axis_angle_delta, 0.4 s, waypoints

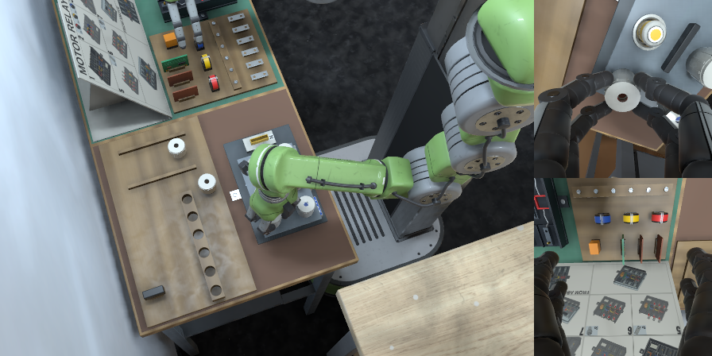R 415 -331 208, 0 0 -100, 0 100 0, 126, tips 18 -74 147, 18 74 147, -18 74 147, -18 -74 147. L 363 121 71, 0 0 -100, -91 -41 0, 20, tips 18 18 147, 18 -18 147, -18 -19 147, -18 18 147. Base. Camera 513 488 1261, -13 -35 -93, -94 33 1

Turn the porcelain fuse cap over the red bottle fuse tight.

right position: 0.0 0.0 0.0
left position: 0.0 0.0 0.0; rotation: -0.04 0.18 0.98 0.6; gripper: 0.2; thumb: 0.0 -0.9 -0.4; index: 0.0 1.3 -0.5; middle: 0.0 1.3 -0.5; ring: 0.0 -1.3 -0.6
